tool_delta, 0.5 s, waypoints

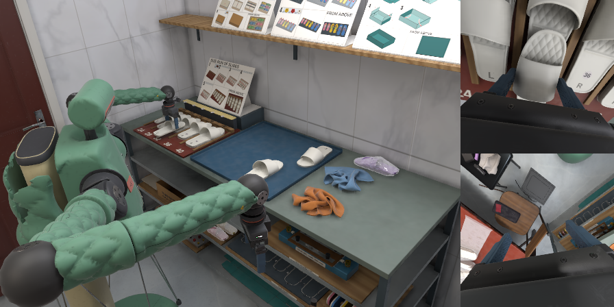R 10 768 797, 0 100 0, -23 0 97, 110. L -432 983 2161, 0 100 0, 68 0 -73, 83. Base. Camera 1043, -4 49 87, 100 8 0

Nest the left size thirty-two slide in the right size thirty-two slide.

R500500500500500500500 L543501510500500500493 B500500500
